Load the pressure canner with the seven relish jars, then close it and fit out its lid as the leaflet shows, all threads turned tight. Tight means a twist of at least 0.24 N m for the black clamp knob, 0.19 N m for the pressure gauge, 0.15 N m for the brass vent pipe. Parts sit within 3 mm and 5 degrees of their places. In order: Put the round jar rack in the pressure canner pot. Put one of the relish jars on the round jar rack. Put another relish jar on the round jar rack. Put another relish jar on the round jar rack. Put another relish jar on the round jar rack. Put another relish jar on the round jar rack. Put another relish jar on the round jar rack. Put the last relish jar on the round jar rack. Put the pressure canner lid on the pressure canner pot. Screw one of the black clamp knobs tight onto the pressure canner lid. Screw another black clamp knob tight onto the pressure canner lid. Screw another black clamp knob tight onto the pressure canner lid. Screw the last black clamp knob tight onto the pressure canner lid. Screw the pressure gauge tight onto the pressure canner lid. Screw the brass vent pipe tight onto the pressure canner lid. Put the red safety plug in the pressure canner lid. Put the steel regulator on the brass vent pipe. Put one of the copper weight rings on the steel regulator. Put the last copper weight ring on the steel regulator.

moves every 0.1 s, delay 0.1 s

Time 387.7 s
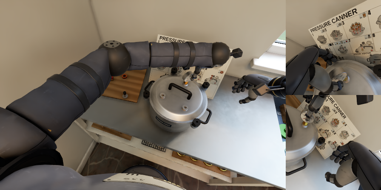C557 R598611325500600500492500600034t516522624i521571625m504572625r487572621l472574609e617606237 L558618362500600500520500402052t516487624i524420625m506420625r490460566l478461559e483563323 E512557

L508500516500508500500
L502500517500507500500
L496499517501507499500
L491499515501507499500t499496500
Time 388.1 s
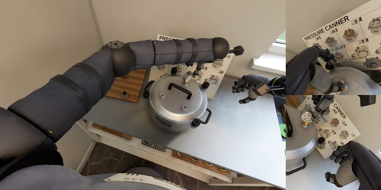C557 R598611325500600500492500600034t516522624i521571625m504572625r487572621l472574609e617606237 L561618369500600500508500400055t516490625i524420625m506420625r490460566l478461559e484563323 E512557

L487500513500508500500
L484500507500508500500t498495500
L483500502500507500500t496496499
L483501495500508500500e474499509
